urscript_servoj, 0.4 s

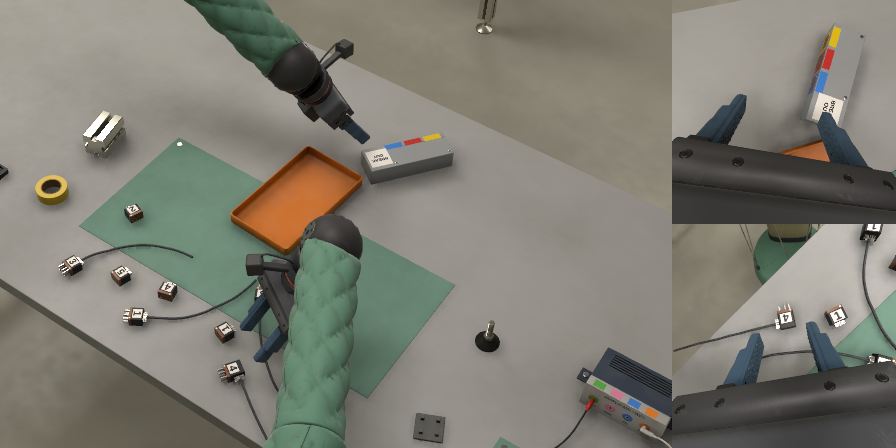R joints 85 11 -93 90 116 -102 64, 632 143 77, -55 -17 -82, -30 95 0, 51. L joints -41 135 2 102 68 -23 -95, 826 606 79, 53 20 -82, 35 -94 0, 84. Torso joints 647. Camera 624 -782 1411, 9 65 -76, 99 -10 3
servoj([1.4836, 0.1887, -1.6291, 1.5658, 2.0216, -1.7766, 1.1158]) # right
rq_move(137) # right
servoj([-0.7178, 2.3605, 0.0415, 1.7766, 1.1809, -0.4013, -1.6549]) # left
rq_move(60) # left
set_torso([0.647])

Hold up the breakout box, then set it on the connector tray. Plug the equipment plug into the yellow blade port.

servoj([1.4456, 0.2022, -1.6582, 1.6002, 1.9769, -1.7311, 1.1209]) # right
servoj([-0.7684, 2.3179, 0.1659, 1.7854, 1.1497, -0.4816, -1.6970]) # left
